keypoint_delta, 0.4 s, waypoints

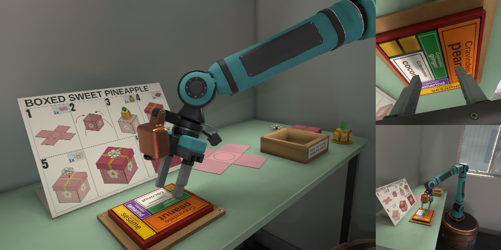R -56 272 521, -33 90 -28, 65 0 -76, 55. Camera 335, -1 24 97, 100 5 0

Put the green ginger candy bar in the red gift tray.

R528429524465499542536499459
